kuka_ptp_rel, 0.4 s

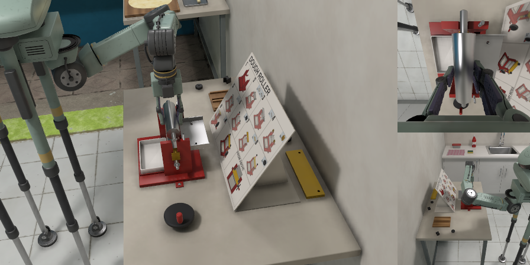R joints -15 107 71 107 -112 -102 -7, 552 -294 165, 0 0 -100, 100 0 0, 39. Torso joints 606. Base. Camera 532 -1299 889, 8 78 -62, 99 -14 -5

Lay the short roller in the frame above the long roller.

PTP_REL {A1 -0.26, A2 -0.85, A3 0.72, A4 0.94, A5 0.87, A6 0.66, A7 -0.21}
GRIP(28.7)
